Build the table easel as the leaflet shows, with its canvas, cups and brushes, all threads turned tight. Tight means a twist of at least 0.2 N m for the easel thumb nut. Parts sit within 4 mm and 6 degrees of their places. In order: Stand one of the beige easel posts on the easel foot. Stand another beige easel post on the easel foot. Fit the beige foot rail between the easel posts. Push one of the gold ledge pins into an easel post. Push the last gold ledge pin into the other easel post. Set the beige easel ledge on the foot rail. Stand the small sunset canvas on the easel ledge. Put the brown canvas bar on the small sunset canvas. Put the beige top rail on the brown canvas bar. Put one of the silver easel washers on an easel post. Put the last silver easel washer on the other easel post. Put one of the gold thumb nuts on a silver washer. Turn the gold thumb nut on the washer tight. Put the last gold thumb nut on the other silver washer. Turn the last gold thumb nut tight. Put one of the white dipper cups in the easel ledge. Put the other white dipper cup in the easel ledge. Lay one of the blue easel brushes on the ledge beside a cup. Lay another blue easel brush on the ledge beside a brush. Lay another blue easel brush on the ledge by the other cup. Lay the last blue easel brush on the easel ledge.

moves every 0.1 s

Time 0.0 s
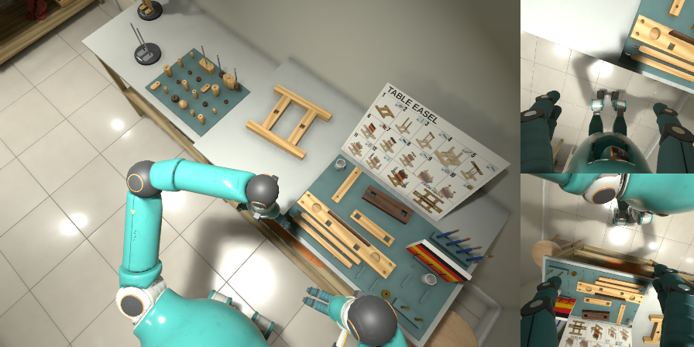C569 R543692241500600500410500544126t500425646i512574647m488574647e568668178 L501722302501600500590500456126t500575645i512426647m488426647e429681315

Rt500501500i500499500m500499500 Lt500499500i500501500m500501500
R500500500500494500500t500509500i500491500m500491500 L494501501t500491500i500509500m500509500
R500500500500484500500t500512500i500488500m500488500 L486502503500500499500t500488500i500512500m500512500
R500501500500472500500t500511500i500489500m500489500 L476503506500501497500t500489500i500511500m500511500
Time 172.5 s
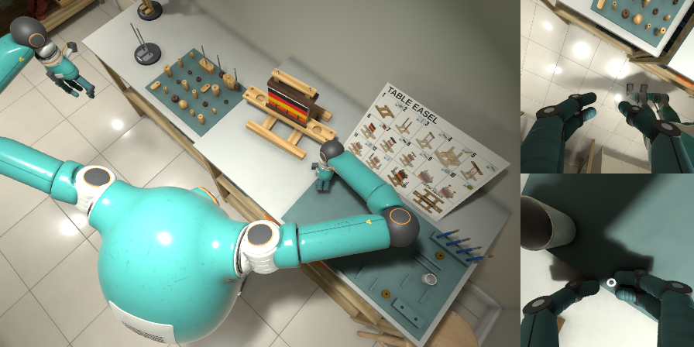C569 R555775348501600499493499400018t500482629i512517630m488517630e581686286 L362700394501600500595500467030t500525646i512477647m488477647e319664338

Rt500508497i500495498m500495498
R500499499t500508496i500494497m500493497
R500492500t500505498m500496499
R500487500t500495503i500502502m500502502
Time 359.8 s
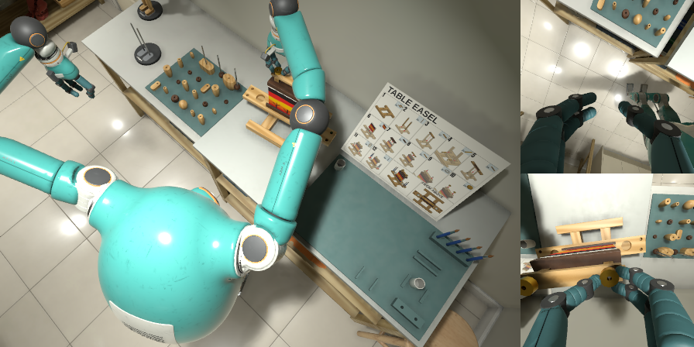C569 R517706417498600500422499563015t500484645i512519647m488513645e529662345 L363700395501600500595500467030t500525646i512477647m488477647e319663337

R500499500500501500500
hold
hold
Ri500485495m500495499
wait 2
R499499500
Rt500514494
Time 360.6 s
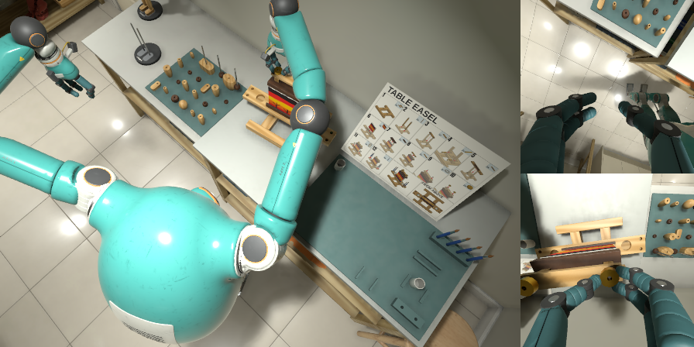C569 R517706417498600500423498563015t500484645i512519647m488513646e529662345 L363700395501600500595500467030t500525646i512477647m488477647e319663337

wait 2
Rt500507497i500492497m500498499
Rt500501500i500499500m500500501
Rt500499500i500502500m500502500
Rt500498500i500503500m500503500
Rt500497500i500504500m500504500
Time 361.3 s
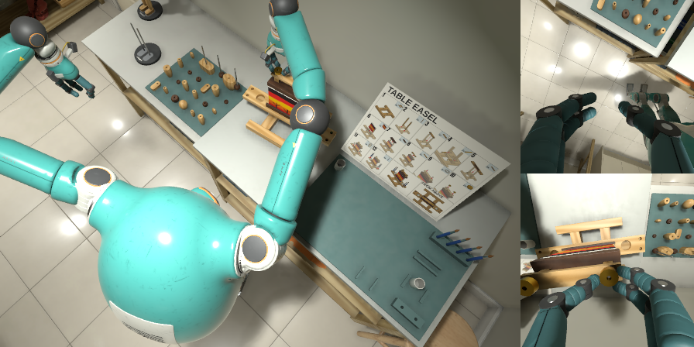C569 R517705417498600500423498564020t500481646i512522647m488515646e529662345 L363700395501600500595500467030t500525646i512477647m488477647e319663337

Rt500493499i500506499m500509500
Rt500492500
Rt500495500i500502500
Ri500499500m500503501
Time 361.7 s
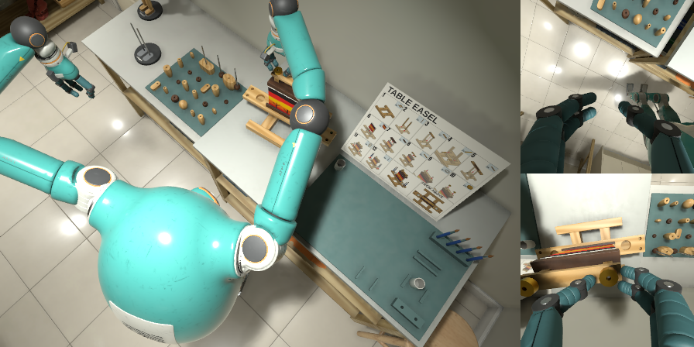C569 R517705417498600500423498564032t500475645i512526647m488522646e529662345 L363700395501600500595500467030t500525646i512477647m488477647e319663337

Rm500502501
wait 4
R501501500
hold
hold
hold
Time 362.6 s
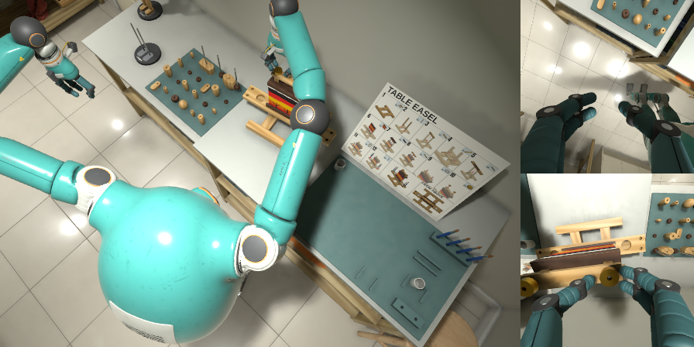C569 R517706417498600500423498564034t500474645i512525647m488525647e529662345 L363700395501600500595500467030t500525646i512477647m488477647e319663337

R500494500t500498500i500502500m500502500
R500489500
R499487500
R500488499500499500500
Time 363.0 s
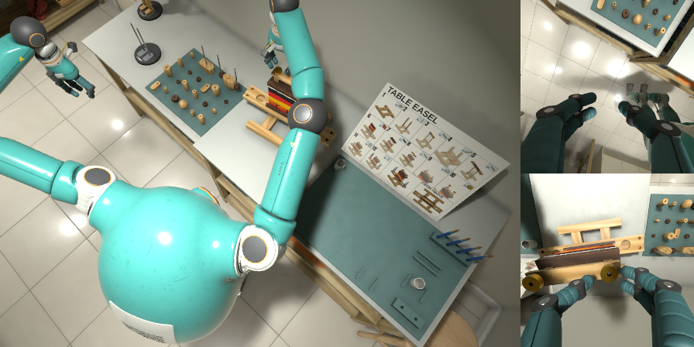C569 R517702417498600500423498564037t500472645i512527647m488526647e527661346 L363700395501600500595500467030t500525646i512477647m488477647e319663337

R503491498500497500500
R506496496500493500500
R511499493500489500500
R514500491500485500500
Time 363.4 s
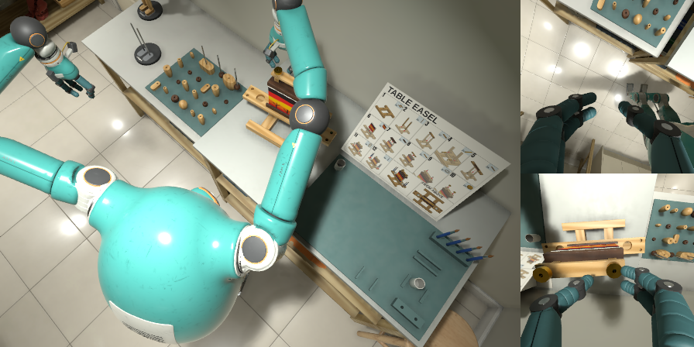C569 R519700416498600500417498556037t500472645i512527647m488527647e529659344 L363700395501600500595500467030t500525646i512477647m488477647e319663337

R515500489499483500500
R515500489499482500500
R516500489500482500500
R516500489500482500500
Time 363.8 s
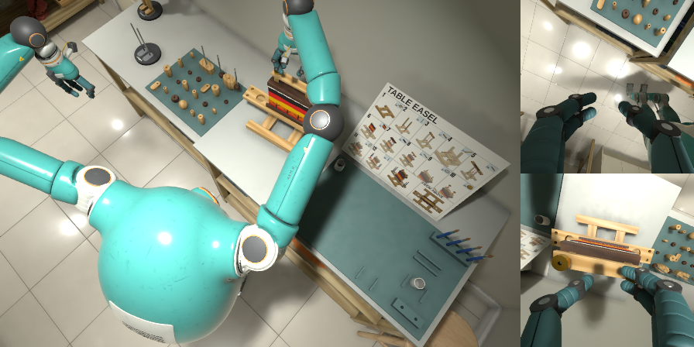C569 R526700411498600500405498532037t500472645i512527647m488527647e537659340 L363700395501600500595499467030t500525646i512477647m488477647e319663337

R516500489500482500500
R516500489500482500500
R516500489499482500500
R516500489499482500500
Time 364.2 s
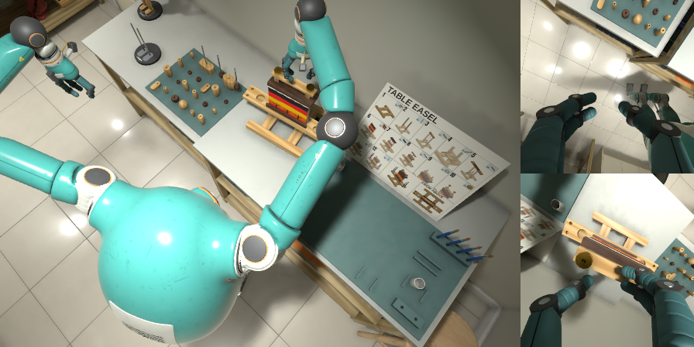C569 R532700407498600500400498509037t500472645i512527647m488527647e544659335 L363700395501600500595499467030t500525646i512477647m488477647e319663337

R516500489500482501500
R516500489500483501500
R513501491500486500500e510499491
R509501493500489500500e507498493
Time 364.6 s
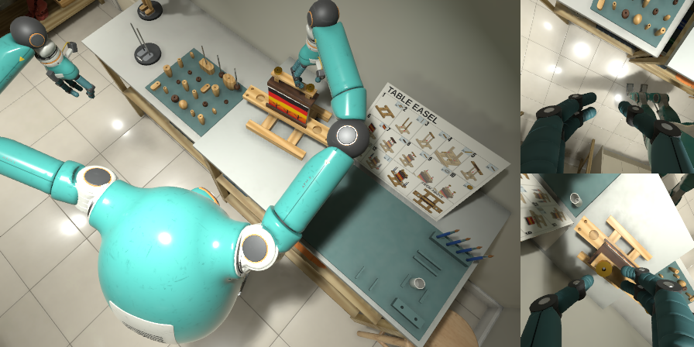C569 R539700401497600499402497481037t500472645i512527647m488527647e550660331 L363700394501600500595500468030t500525646i512477647m488477647e319663337

R506503496500493500500
R503507498499496500500
R501510499
R500510500500500500500
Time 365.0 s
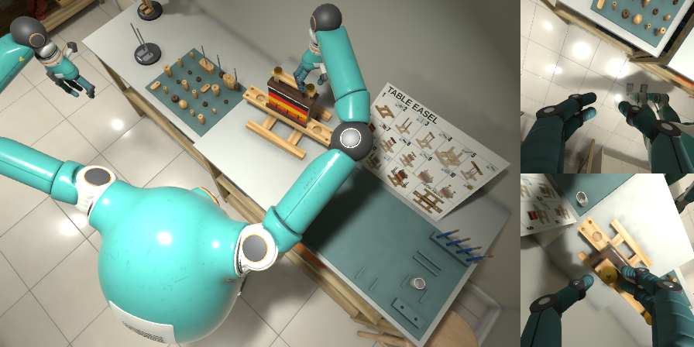C569 R541703400497600498404497473037t500472645i512527647m488527647e552660330 L363700395501600500595500468030t500525646i512477647m488477647e319663337

R500509500
R500508500
R500505500
hold
